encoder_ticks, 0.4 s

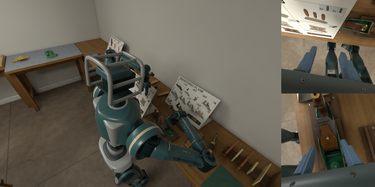R joints 62 41 -78 113 -99 63 157, 394 -38 956, 0 52 -86, 100 -2 -2, 54. L joints 130 52 -118 126 -68 82 61, 349 200 1122, 0 1 -100, -10 -100 -1, 50. Torso joints 469. Base. Camera -166 -477 1826, 44 62 -65, 82 -57 0
2756,2518,1162,3330,918,2764,3840,54,3529,2639,709,3481,1279,2977,2739,50,469,0,0,2048

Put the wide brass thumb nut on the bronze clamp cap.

2823,2507,1145,3323,956,2807,3530,54,3529,2639,709,3481,1278,2977,2739,50,469,0,0,2048
